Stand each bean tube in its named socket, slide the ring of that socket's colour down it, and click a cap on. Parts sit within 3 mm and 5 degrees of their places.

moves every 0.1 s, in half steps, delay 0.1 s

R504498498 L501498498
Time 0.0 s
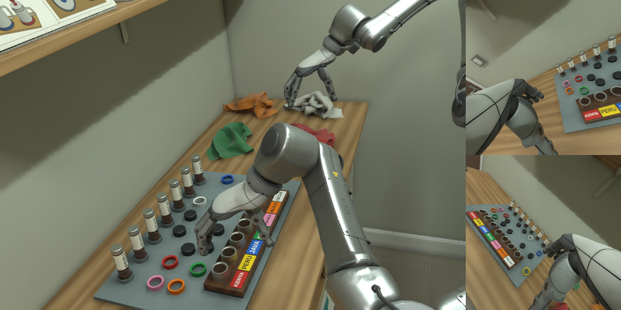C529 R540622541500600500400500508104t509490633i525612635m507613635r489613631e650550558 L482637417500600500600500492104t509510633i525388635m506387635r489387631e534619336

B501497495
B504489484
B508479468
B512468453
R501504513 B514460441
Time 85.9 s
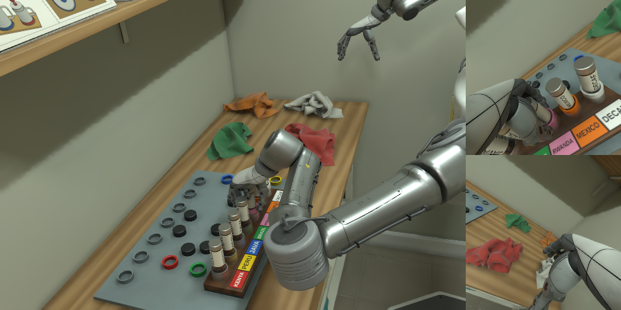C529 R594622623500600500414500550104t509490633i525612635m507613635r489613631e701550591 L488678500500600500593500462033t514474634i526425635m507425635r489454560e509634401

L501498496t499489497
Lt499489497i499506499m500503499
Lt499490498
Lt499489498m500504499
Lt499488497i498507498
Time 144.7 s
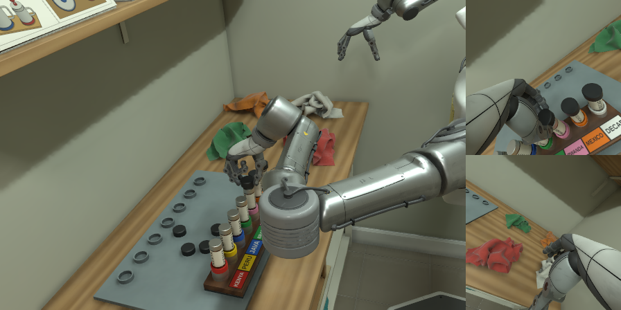C529 R594622623500600500414500550104t509490633i525612635m507613635r489613631e701550591 L488657500500600500593500462031t515472634i526426635m506425635r489454560e507615401

Lt500486496i499507498
Lt500486496
L500502497t500486497
L500508497t500485496
L501516498t500483496i499508498m500508497
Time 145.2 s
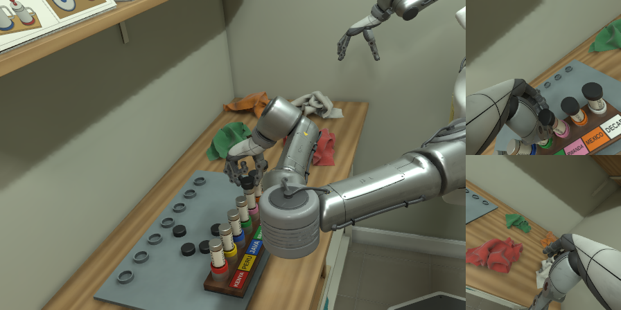C529 R594622623500600500414500550104t509490633i525612635m507613635r489613631e701550591 L488657500500600500593500462031t515473634i526426635m506425635r489454560e507616401

L501518498t500483495
L501512498t500483495
Lt500483495
Lt500482495m500509497
Lt500481495i499509498
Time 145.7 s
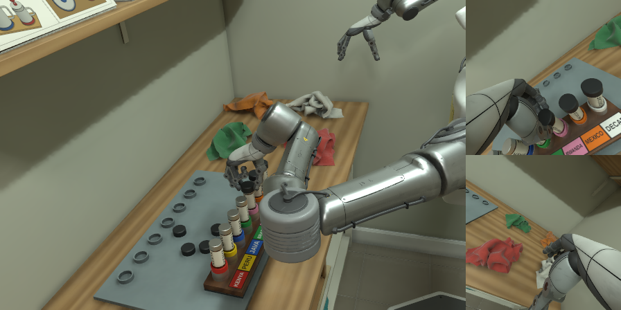C529 R594622623500600500414500550104t509490633i525612635m507613635r489613631e701550591 L488660500500600500593500462031t515473633i526426635m506426635r489454560e507617401

Lt500486497i499507499m500507498
L503502500t500495499i500502499m500502499
Lt500501500i500499500m500499500
L501502498
Li500499500m500499500
Lt500501500i500499500m500499500
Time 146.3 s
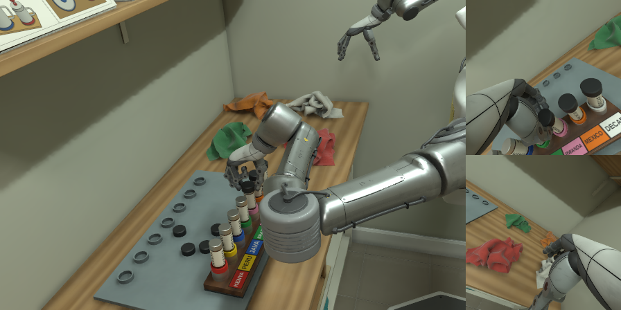C529 R594622623500600500414500550104t509490633i525612635m507613635r489613631e701550591 L488660500500600500593500462034t514475634i526425635m507424635r489454560e507618401

L501496498t500503500i500497500m500497500
L502476497t499507500i500493500m500493500r500501503
L500456493t499508500i500492500m500492500r500501506
L488454486r500501506
L470470480500498500500i499497500r500501506
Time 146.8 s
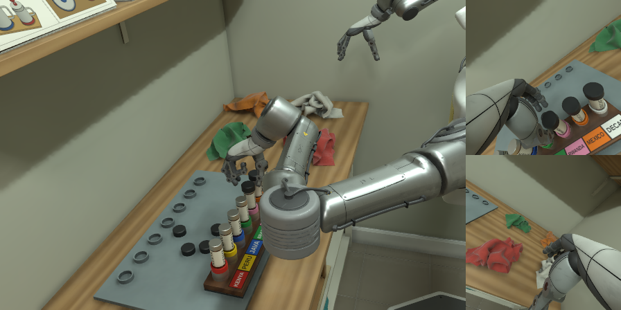C529 R594622623500600499414500550104t509490633i525612635m507613635r489613631e701550591 L488655500500600500593500462049t513482634i526417635m507416635r489455564e507615401

L446492483500496500500r500501505
L429514486500494500500r500501504
L417534492500492500500
L412548495502490501500r500501501e492526514
L410558499500490503500e490532525
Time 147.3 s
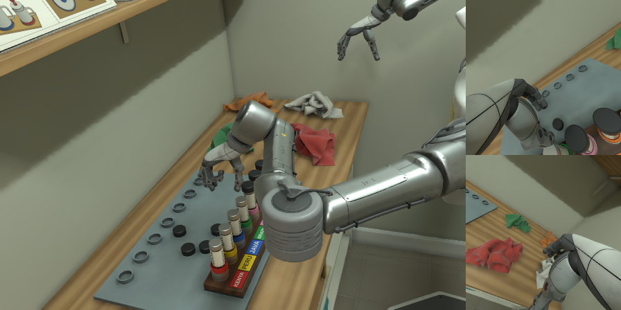C529 R594622623500600500414500550104t509490633i525612635m507613635r489613631e701550591 L471657497501600500594499467052t513483634i525415635m507415635r489456571e508615399

L410562501500490503500e489536529
L412566503500490503500
L416568503500490503500
L423564504500492503500
L430558504500492503500
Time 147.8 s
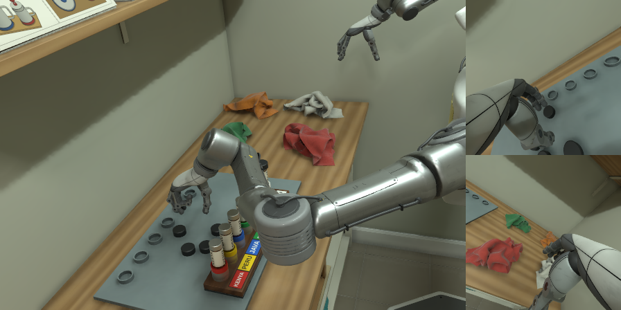C529 R594622623500600500414500550104t509490633i525612635m507613635r489613631e701550591 L445676498501600500597499476052t513483634i525415635m507415635r489457571e505626408

L448548504
L463536503500496503500
L482518501
L496506499
hold
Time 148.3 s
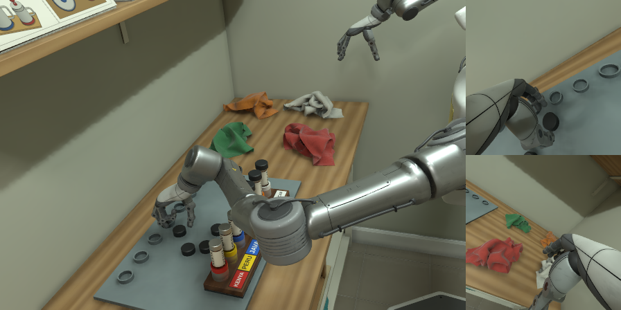C529 R594622623500600500414500550104t509490633i525612635m507613635r489613631e701550590 L436684498500600500598500479052t513483634i525415635m507415635r489457571e504631414

hold
hold
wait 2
L502498501
hold
hold
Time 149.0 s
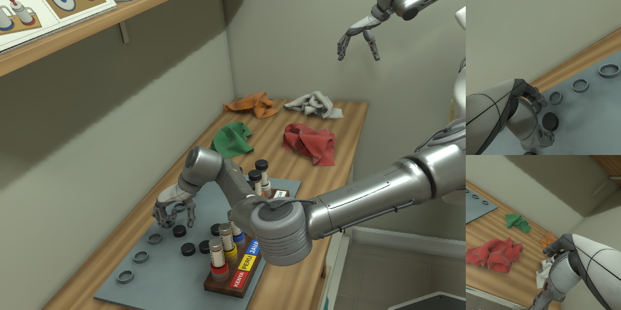C529 R594622623500600500414500550104t509490633i525612635m507613635r489613631e701550591 L436684499500600500598500479052t513483634i525415635m507415635r489457571e504631414

hold
L500514497t500497500i500503500m500503500
L498528496t501493500i500507500m500507500
L500530497t502490500i500510500m500510500
L501520498t502490500i500510500m500510500
Lt500493499i500503499m500503499r500500499
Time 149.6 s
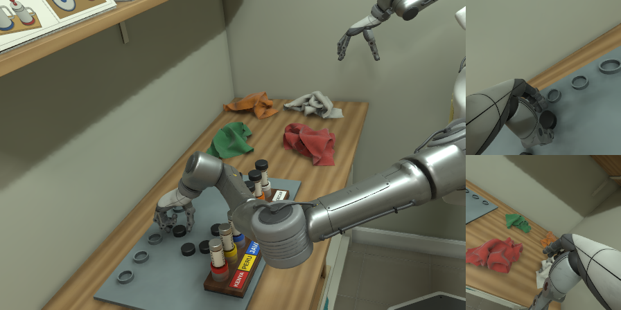C529 R594622623500600500414500550104t509490633i525612635m507613635r489613631e701550591 L436689498500600500598500479036t514476634i525423635m507423635r489457571e505634414

Lt501481495i499508498m500508497r500500497
Lt503469489i498514496m500514494
Lt503468489i498516496m499516494r500500497
Lt503468489i498518495m499517494r500500497
L504496498t503468489r500500497
